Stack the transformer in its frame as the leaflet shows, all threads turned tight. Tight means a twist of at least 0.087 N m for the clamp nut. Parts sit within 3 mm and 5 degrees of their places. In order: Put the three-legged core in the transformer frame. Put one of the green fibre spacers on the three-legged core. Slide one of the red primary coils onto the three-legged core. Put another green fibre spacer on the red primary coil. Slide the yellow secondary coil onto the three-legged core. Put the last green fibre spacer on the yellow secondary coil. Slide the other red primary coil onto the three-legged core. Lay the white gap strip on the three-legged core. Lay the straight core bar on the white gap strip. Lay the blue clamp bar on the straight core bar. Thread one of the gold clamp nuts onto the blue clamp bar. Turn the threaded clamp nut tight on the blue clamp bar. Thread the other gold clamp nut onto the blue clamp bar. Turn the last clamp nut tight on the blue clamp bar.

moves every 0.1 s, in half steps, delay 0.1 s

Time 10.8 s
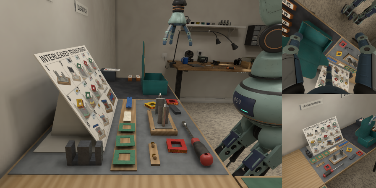C518 R547506498500600500513500401142t500418647i571541647m429541647e616407458

hold
B503503500
B511509500
B522518500
B531525500
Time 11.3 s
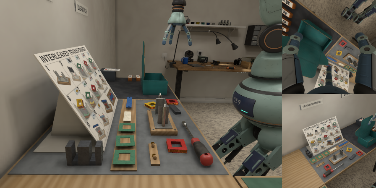C518 R543506494499600500513500401142t500418647i571541647m429541647e612407454

B534528499
B533526499
B527522500
B517514500
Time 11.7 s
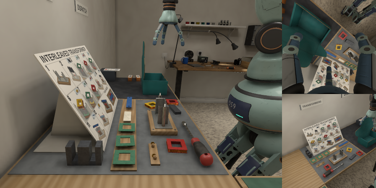C518 R531506482500600500513500401142t500418647i571541647m429541647e602407444

hold
hold
R506500501t500501500i499500500m501500500 B500500500
R500502473t500512500i490494500m510494500
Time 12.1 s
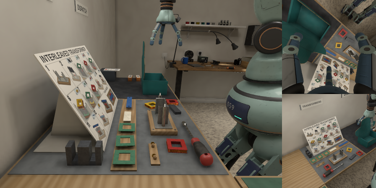C518 R529506479500600500513500401142t500418647i571541647m429541647e598407440

R494506439
R498508417502500500500t500510499i491495499m509495499
R500510407501502504500t500507499i491495499m509495499
R494512398502502507500t500506500i490495500m510495500
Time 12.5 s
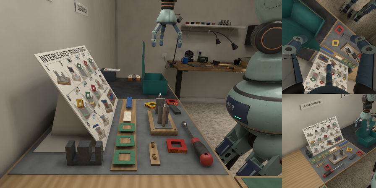C518 R529508463499600501512501401118t500432646i558533647m442533647e602405435

R489514394502502507500t500506500i490494500m510494500
R484516395502502509500t500506500i489494500m511494500
R482518397502502509500t500507500i490494500m510494500
R479518400502502509500t500508500i490494500m510494500
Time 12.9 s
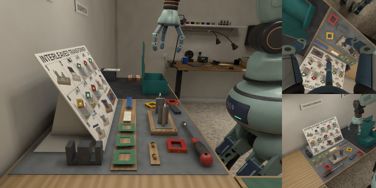C518 R525511440493600504510505401093t500440646i545526647m455526647e605405431

R475520399502502509500t500508500i491494500m509494500
R471522400502504509500t500509500i496497500m504497500
R468524402503504511500t500509500i496498500m504498500
R466526405503502511500t500510500
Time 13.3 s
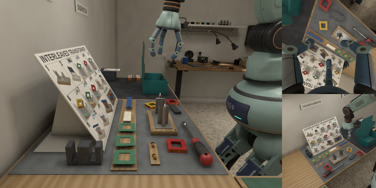C518 R519516418486599508507509401075t500451646i538521647m462521647e600406427

R464526405502502509500i488493498m512493498
R459528406502502509500i499499500m501499500
R459528408502502509500t500509499i490494498m510494498
R458528410502502509500t500501500i505503501m495503501
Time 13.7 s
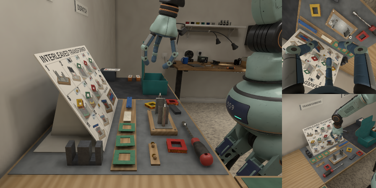C518 R512521400481598510505512401061t500458646i532518646m468518646e592410422

R454528409503502511500
R454530411503504511500
R456530411502504509500
R454532411502502509500
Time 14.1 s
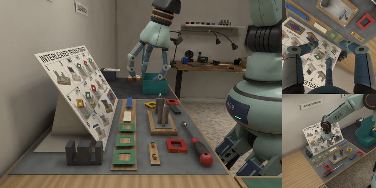C518 R501528378474596514501515401066t500459646i535520647m464520647e578420408

R453532412503502511500
R453536414503502511500
R451540414504502509500
R450544418504502509500
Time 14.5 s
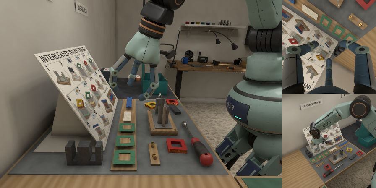C518 R492535361469593517499518402067t500459646i536521647m464521647e571429398

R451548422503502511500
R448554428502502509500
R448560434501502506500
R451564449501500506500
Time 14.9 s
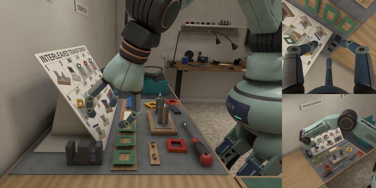C518 R480547343464591521495521402067t500459646i536521647m464521647e561453382

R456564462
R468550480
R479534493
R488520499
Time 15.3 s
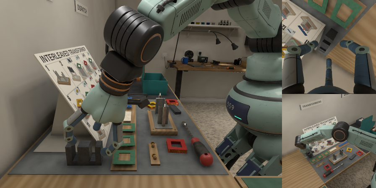C518 R473558337463590521496521402067t500459646i536521647m464521647e557469377

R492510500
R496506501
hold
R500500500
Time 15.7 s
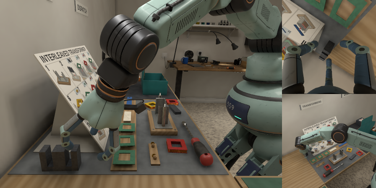C518 R471560337462590521496521402067t500459646i536521647m464521647e556470377

hold
hold
R485500492497498503500
R472500487494494509500
R466504486491494512500
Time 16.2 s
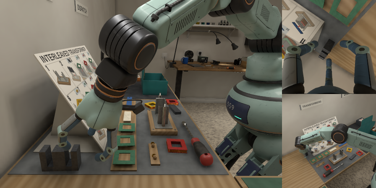C518 R468560336459589518497518402067t500459646i536521647m464521647e556472377

R462506487491494512500
R461510491491492512500
R462514495491492512500
R468520496
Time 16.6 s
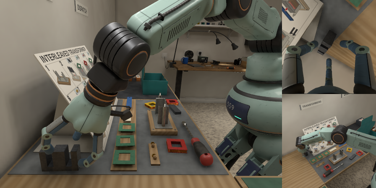C518 R460562333451586510501512401067t500459646i536521647m464521647e554475378

R472522497
R480518499500500502500
R488512499
hold
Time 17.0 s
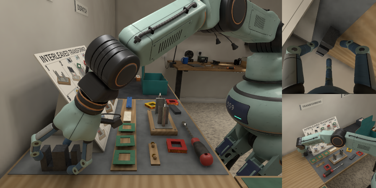C518 R456566333449586509501511401067t500459646i536521647m464521647e552483378

R498502500
hold
hold
Rt500505500i495497500m505497500
hold
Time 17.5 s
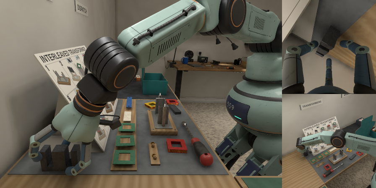C518 R455566333449586509501511401067t500459646i536521647m464521647e552484378

Rt500505500
Rt500500501i495497500m505497500
Rt500499500i495497500m505497500
Ri495497500m505497500
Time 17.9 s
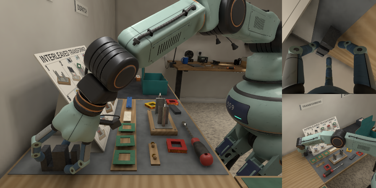C518 R455566333449586509501511401056t500463647i531518647m469518647e552484378

Ri495497500m505497500
Ri495497500m505497500
Ri495497500m505497500
Ri495497500m505497500
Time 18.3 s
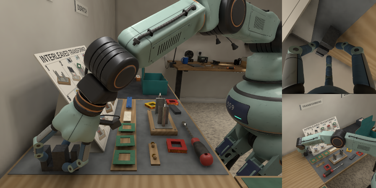C518 R455566333449586509501511401047t500462647i524514647m476514647e552484378

Ri495497500m505497500
Ri495497500m505497500
Ri495497500m505497500
Ri495497500m505497500
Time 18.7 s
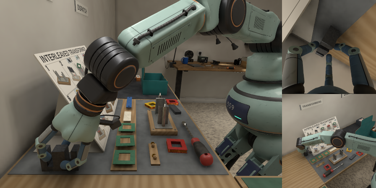C518 R455566333449586509501511401037t500462647i518510647m482510647e552484378

Ri495497500m505497500
Ri495497500m505497500
Ri495497500m505497500
Ri495497500m505497500
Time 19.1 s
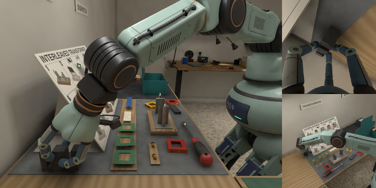C518 R455566333449586509501511401028t500462647i512507647m488507647e552484378

Ri494497499m506497499
Ri494497499m506497499
Rt500501500i498499499m502499499
Rt500514496i485491489m515491489
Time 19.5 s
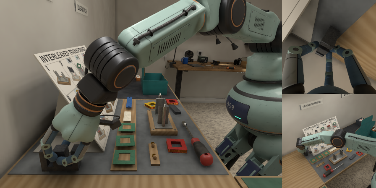C518 R455566333449586509501511401019t500463646i506504646m494504646e552484378

Rt500526491i472484476m528484476
Rt500534485i466480464m534480464
Ri467480466m533480466
Ri466480465m534480465
hold
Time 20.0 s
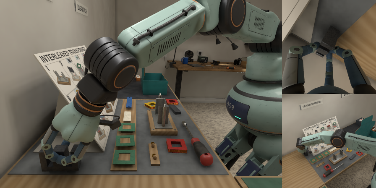C518 R455566333449586508501510401016t500466646i505504645m495504645e552484378

hold
R506482499
R515462499
R529438499i466479465
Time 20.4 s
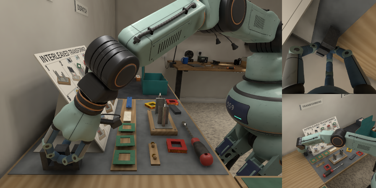C518 R456563333449586508501510401015t500467645i505505645m495505645e553479378

R547422503500502500500
R556426506500516500500
R559440504500530500500
R558454508502538500500
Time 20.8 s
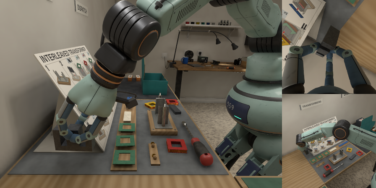C518 R467550334450586513490510401015t500467645i505505645m496505645e559462379

R556456516502538500500
R554460525500538500500
R554464534500540500500
R550470541502538499500
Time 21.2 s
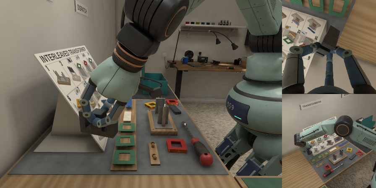C518 R478542338455586525466509407015t500467645i505505646m496505645e563455378

R546472546502538499500
R543476552502538500500
R540478555502538500500
R538480557500538498500
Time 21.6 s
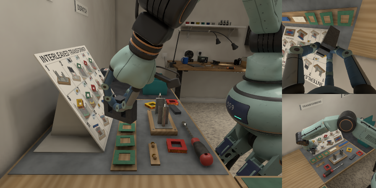C518 R488538349463585537441509420015t500467645i505505646m496505645e566447381

R535482558500540498500
R535482560502540500500
R535482558502538500500
R537482558500538498500
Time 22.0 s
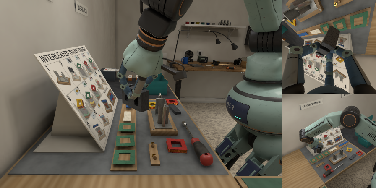C518 R497534363477586546418509443015t500467645i505505646m496505645e568440387

R537482558500538498500
R535482558502538499500
R536482556502538499500
R533482558500536500500
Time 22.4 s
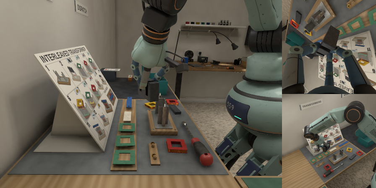C518 R505531376492586551406510468015t500467645i505505646m496505645e569434393

R535486560500536500500
R535494558500538498500
R535504558500536498500
R532522553500526498500
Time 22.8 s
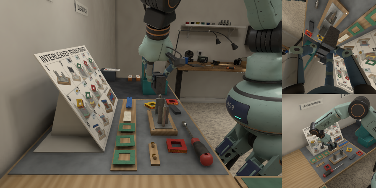C518 R513531389506586551401509495015t500467645i505505646m496505645e569430400

R527536548502516500500
R519538531502508500500
R511532515
R505522505
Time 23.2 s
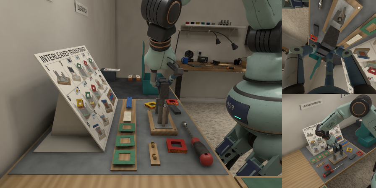C518 R517539397509586551400509503015t500467645i505505646m496505645e568430402

R501510502
R500500500
hold
R500496498
R500496498500500498500
hold
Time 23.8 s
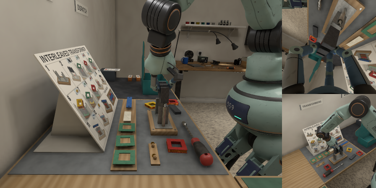C518 R517541397509586551400509503015t500467645i505505646m496505645e567431401

hold
hold
R502498500
R502502500500498502500
R500502500499498504500
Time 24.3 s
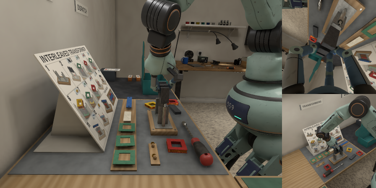C518 R517542397509586551400509502015t500467645i505505646m496505645e567431401

R500500498499498504500
R500500498499498504500
R500502500
R500504500500498502500
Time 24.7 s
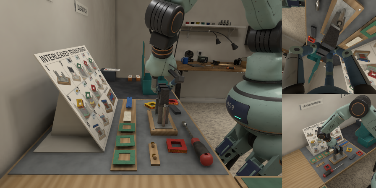C518 R517543397505586550400506501015t500467645i505505646m496505645e568430401

R500508500
R500514498
R500522498
R500530500
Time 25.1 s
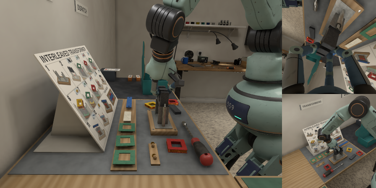C518 R517547397504586550400505501015t500467645i505505646m496505645e567432400

R500536500
R500540498
R500540498
R500536500
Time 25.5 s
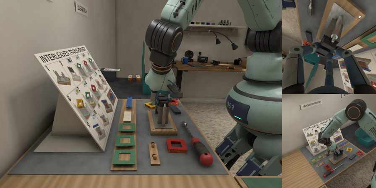C518 R517556397505586551400505501015t500467645i505505646m496505645e563437398

R500528500
R500514498
hold
hold
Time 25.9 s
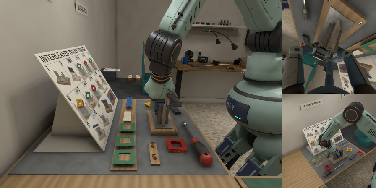C518 R517560397504586551400505501015t500467645i505505645m496505645e561440397

R502502500t500511496i480487483m520487483
Rt500471501i509504500m491503500
Rt500471500i509504500
R502500500t500471499i509505500m491505500
Rt500480498i511506501m489505501
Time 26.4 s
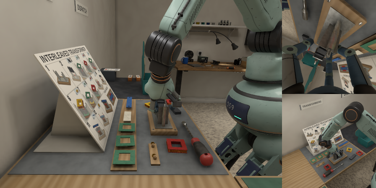C518 R517561397505586550400505500044t500439646i512508645m488507645e561440397

Rt500493500i512507501m488506501
Rt500499501i512506502m487507502
Rt500503501i508504501m492505501
Rt500502501
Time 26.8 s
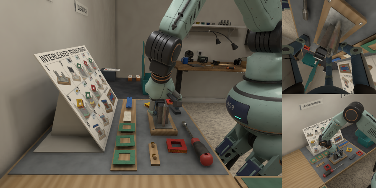C518 R517561397505586550400505500068t500432646i525514646m475514646e561440397

hold
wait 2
R493474496496500501500t500497500
R482448491489500502500
R457442483481500504500
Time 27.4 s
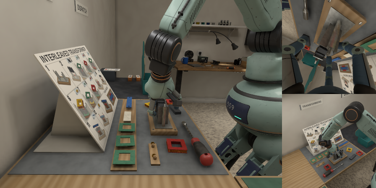C518 R516557396504587548400505500070t500431647i526515646m474515646e563436399

R432452473472498504500
R418476466468498505500
R411498462468498506500
R414526463468498506500
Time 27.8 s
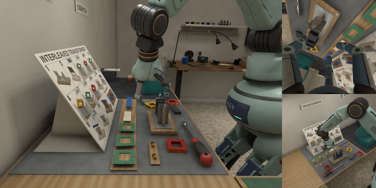C518 R501549390501596529400502499071t500430647i526515646m474515646e561437404

R426550467468498505500
R442566476470498505500
R463568485474498506500
R481556493480498505500
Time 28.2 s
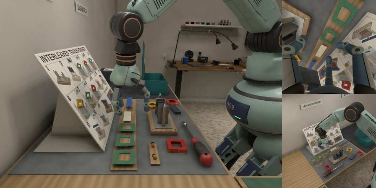C518 R487558383498599510400498498071t500430647i526515646m474515646e554445405

R494540499489498503500
R500524500
R500516500498500500500
hold
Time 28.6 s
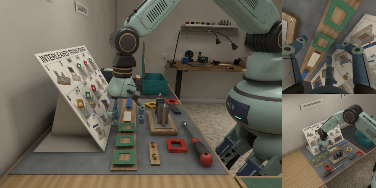C518 R485567382496600501400496497071t500430647i526515646m474515646e550450406

hold
hold
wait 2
R500508498
R499516498
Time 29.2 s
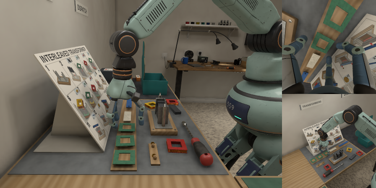C518 R485568382496600500400496497071t500430647i526515646m474515646e550450406

R498518500
R500516500
R500510500
R500504500
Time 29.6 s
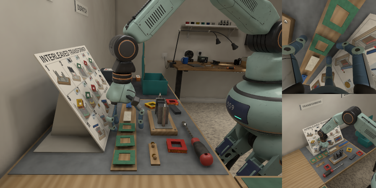C518 R485572382496600500400496497071t500430647i526515646m474515646e549452406

hold
hold
Rt500510501i497498501m503498501
hold
Rt500509501
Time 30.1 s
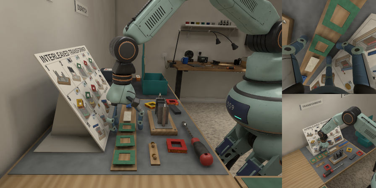C518 R485572382496600500400496497066t500435647i525515647m475514647e549452406

Rt500506500i497498501m503498501
Rt500505499i497498501m503498501
Rt500504499i497498501m503498501
Rt500503499i496498500m503498500
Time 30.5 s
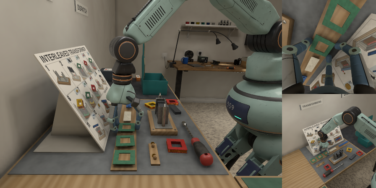C518 R485572382496600500400496497055t500444647i522512649m478512648e549452406

Rt500504499i496498500m504498500
Rt500506499i496498499
Rt500507500i495497499m504498500
Ri496496499m504496499
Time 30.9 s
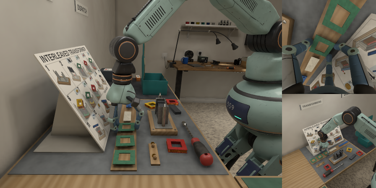C518 R485572382496600500400496497052t500445646i520513649m480513649e549452406

Rt500507501
R500498500t500506501m503496499
R502482500t500506501i498496499m502496499
R507462504
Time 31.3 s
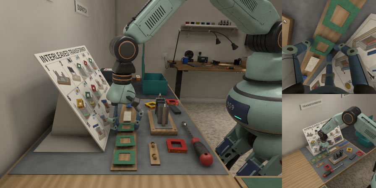C518 R485570382496600500400496497050t500446647i519513649m481512649e549451406

R522440512500500502500
R536428519
R555428528500500502500
R570434534501500502500
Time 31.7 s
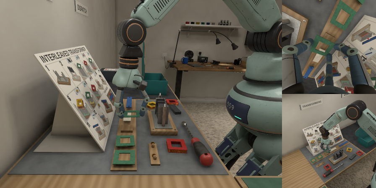C518 R490558385495600500400495497050t500446647i519513649m481512649e555442408

R581446540
R586460544502500500500t500497498
R581488540t500496498
R570514534500502500500t500496498i500498500
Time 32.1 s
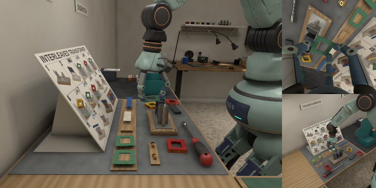C518 R510548395492600500400492497048t500445646i518510649m482510649e572422415

R544528523i499498500
R520530511500500500500t500501501i498499500m501499500
R505522503t500502501i498499499
R502512500
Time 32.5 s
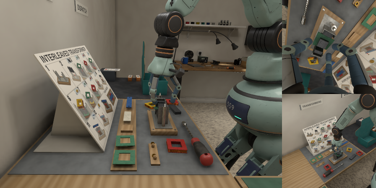C518 R516553398492600500400492497046t500444646i516508648m483508648e572422416

Rt500502501
R500502500
R500500500
R501484496500502500500
R504462491500506500500
